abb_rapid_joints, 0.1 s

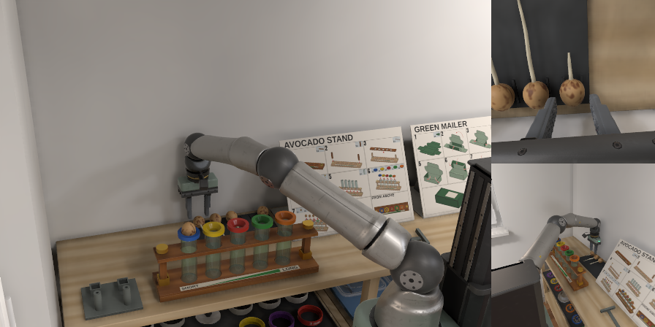R joints 45 62 -36 54 33 72 14, 381 -600 53, 0 -1 -100, 100 2 0, 43. Torso joints 458. Base. Camera 765 865 985, -30 -84 -45, -95 33 3
MoveAbsJ [44.9,62.4,-36.4,54.4,33.3,71.5,13.6], vmax, fine, tool0;
g_MoveTo 42.7;
Set_torso [458.4];
Set_base [0.0,0.0,0.0];

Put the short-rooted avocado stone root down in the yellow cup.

MoveAbsJ [44.9,63.4,-35.9,55.1,33.6,69.9,13.4], vmax, fine, tool0;
Set_base [-0.1,0.0,0.0];
